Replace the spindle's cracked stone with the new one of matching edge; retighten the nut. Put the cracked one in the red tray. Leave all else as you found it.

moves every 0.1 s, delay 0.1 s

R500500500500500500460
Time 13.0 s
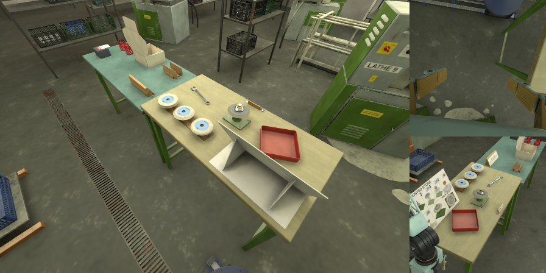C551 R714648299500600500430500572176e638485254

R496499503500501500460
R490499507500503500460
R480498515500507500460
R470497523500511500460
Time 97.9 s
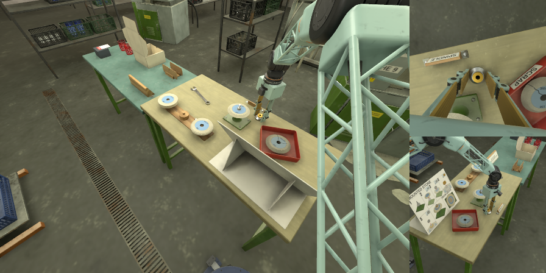C551 R582679433500600500541500409054e565525339

R500485500
R500472500
R500462500
R500451500
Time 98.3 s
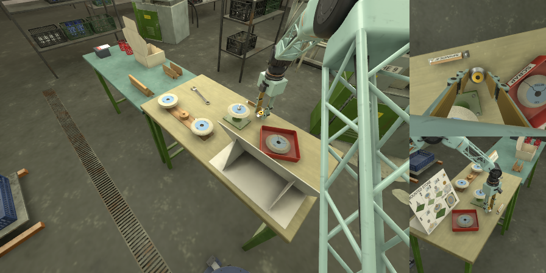C551 R582669432500600500541500409054e565519335

R499445500
R497448500499499500500
R493456499499498500500
R483468498499496500500
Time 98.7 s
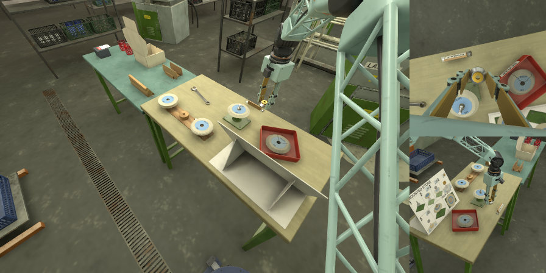C551 R580648432500600500542500409054e563509329

R471479496499493500500
R459490495499490499500
R450496494500488499500
R448500494500487500500
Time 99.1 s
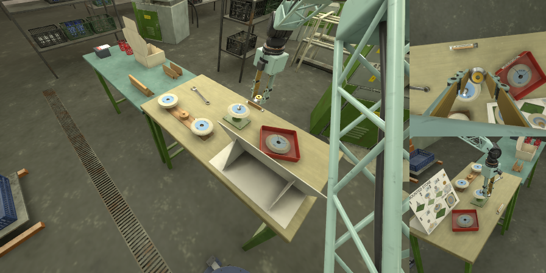C551 R565643431501600500553499416054e554504326

R451499493499488501500
R460500495499491502500
R470503496499493502500
R484507498500496501500
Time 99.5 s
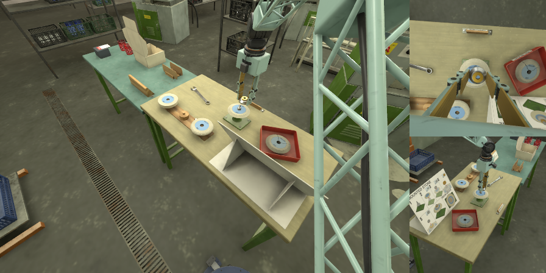C551 R548643428501600500565499424054e544502325

R493510499500498501500
R498508499
hold
hold
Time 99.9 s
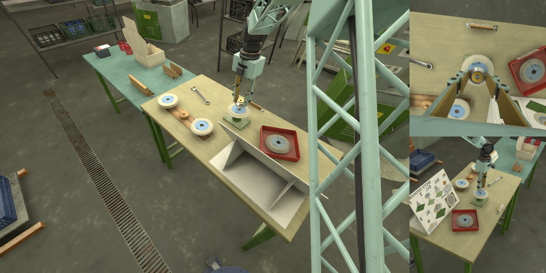C551 R546646428500600500566499425054e544503326

hold
R500505500
R500511499
R500514499
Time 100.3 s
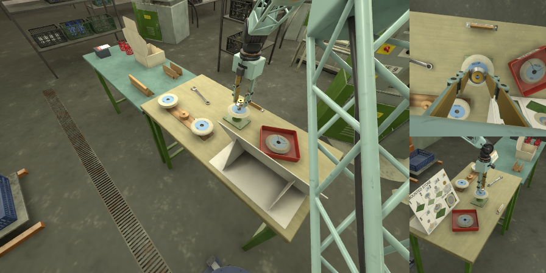C551 R546649428500600500566499425054e544504327

R500512499
R500510501
R500510501
R500510501
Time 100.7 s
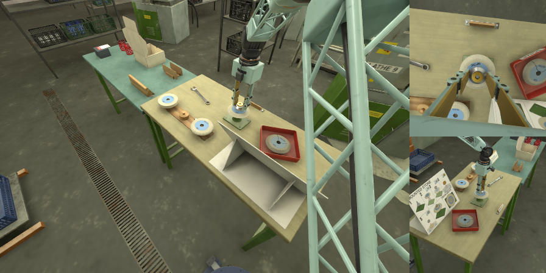C551 R546654428500600499566499425054e544506328

R500509500
R500506500
hold
hold
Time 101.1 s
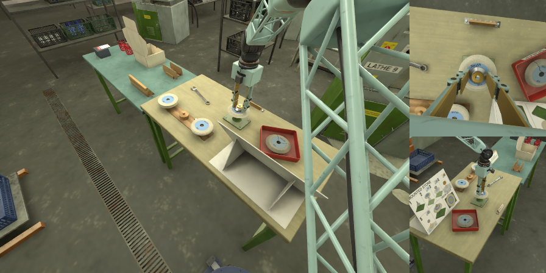C551 R546656428500600500566499425054e544507330

R500501500500500500515
hold
hold
hold
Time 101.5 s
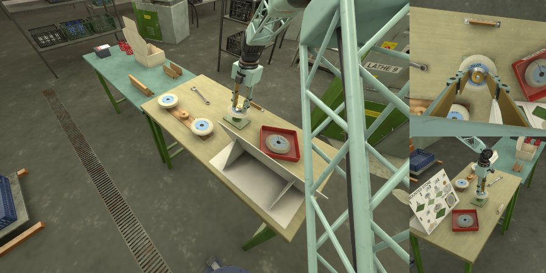C551 R546656428500600500566500425069e544507329

hold
hold
R500496500
R500488500
R499478500
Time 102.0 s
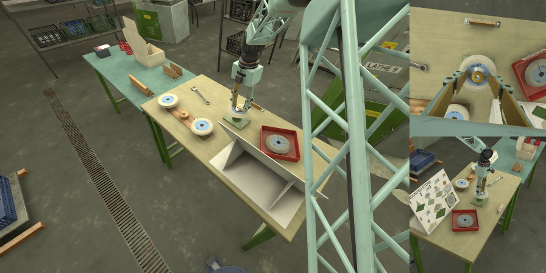C551 R546654428500600500566500425069e544506329

R498469500500499500500
R491471500500496500467
R481480499500492500500
R469492499500487500500
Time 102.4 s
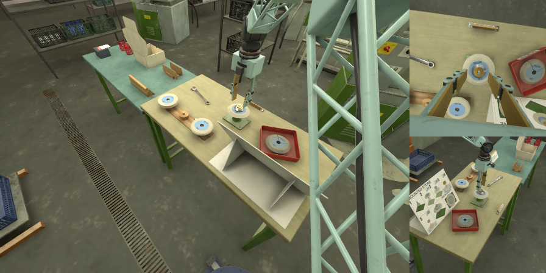C551 R542643428500600501571500429059e542501325

R461499500499484500500
R456499499499482500500
R454501499500481500500
R454500499500481500500
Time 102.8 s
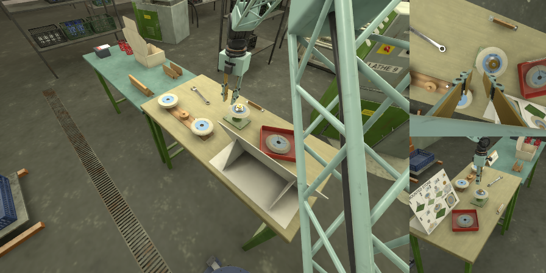C551 R525643428501600500586499449036e532501325

R455500499500481500500
R455501500500481501500
R455500499500481501500
R455500499500481501500
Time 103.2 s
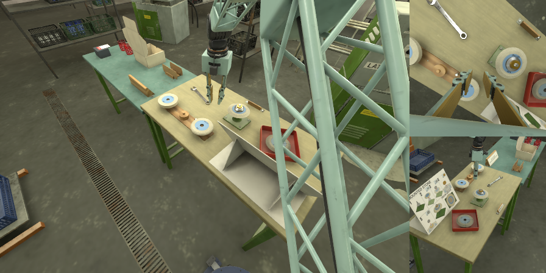C551 R506643428501600500597499475036e521503325

R454502499500481501500
R456507499500482501500
R460517500500484501500
R470530499500487501500
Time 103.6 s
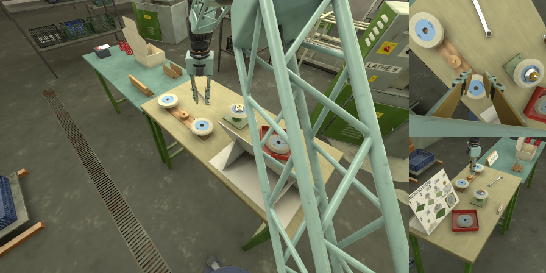C551 R488646427501600500600499500036e511506326

R482540500500492501500
R492540500
R498531500501499501500
R500517500
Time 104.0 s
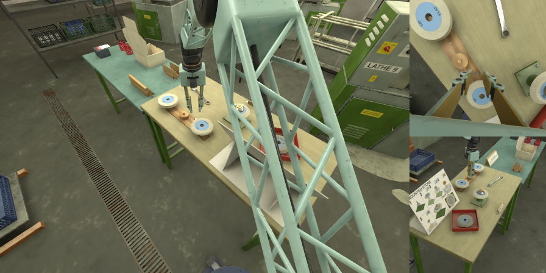C551 R483661427501600500600499508036e507514330

hold
hold
hold
R500500500
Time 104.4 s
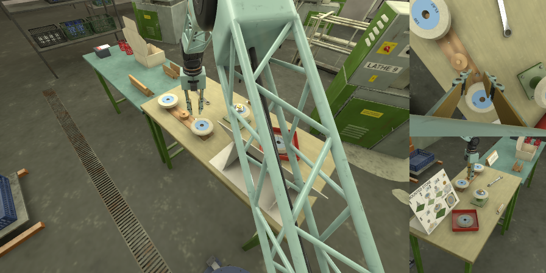C551 R483663427501600501600499508036e507514330

R500505500
R500512500
R500520499
R501525499
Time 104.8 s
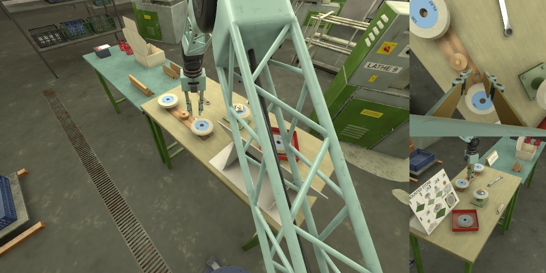C551 R483667427501600500600499508036e507517332

R501525499
R501523500
R500516500
hold
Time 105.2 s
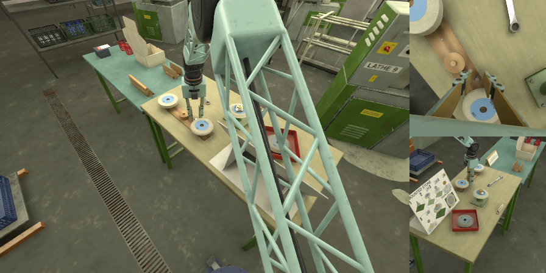C551 R483676427501600500600499508036e506522334

hold
R500499500500500500478
hold
hold
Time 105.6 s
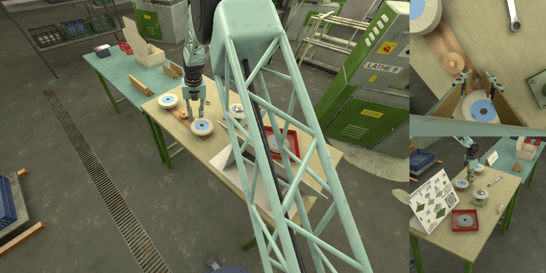C551 R483677427501600500600499508028e506522335

hold
hold
hold
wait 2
R500493502500501500500
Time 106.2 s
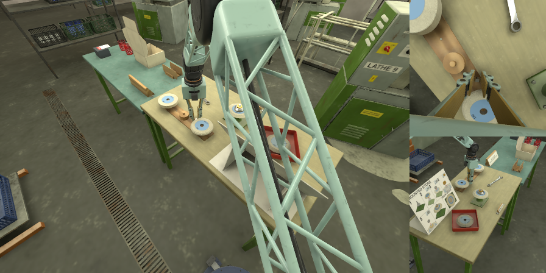C551 R483676427501600500600499508020e506522335

R501485506501504501500
R503481510504508501500
R505485513506512500500
R505492513509515499500
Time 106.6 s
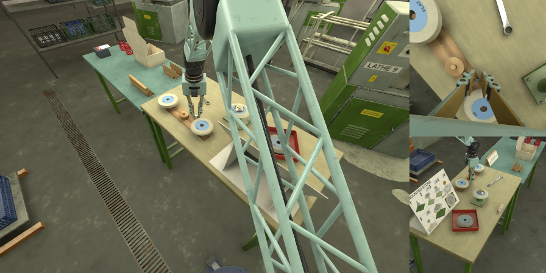C551 R484670430500600505600500497020e508518333

R505498513510517499500
R505500512512517498500
R505500512512516497500
R505500512512516496500
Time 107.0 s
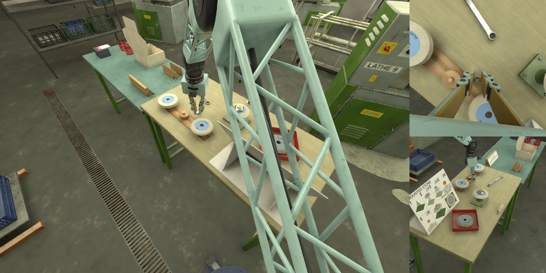C551 R487670436505598519596500474020e506514330

R505501511512516495500
R504502510512515494500
R503502509512514494500
R504502509512513493500
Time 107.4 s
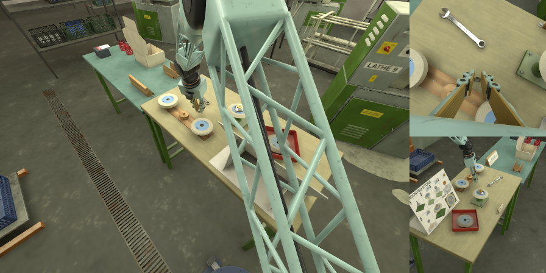C551 R489670440516594532588501453020e501514328

R503503508512512492500
R503503508512512491500
R503504507513512489500
R503504507513512488500
